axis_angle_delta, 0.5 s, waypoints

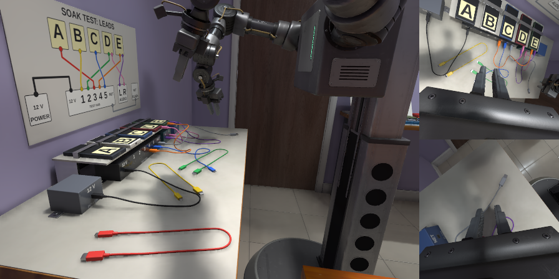R 463 -210 129, -19 -46 -87, -92 39 0, 23. L 502 236 304, 39 -28 -87, 0 -95 31, 14. Base. Camera 314 873 321, 15 -95 -29, -99 -16 2

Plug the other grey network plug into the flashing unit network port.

right position: -4.8 -5.0 -4.1; rotation: 0.01 0.00 -1.00 32.5
left position: 0.0 0.0 0.0
base: 0.0 0.0 0.0
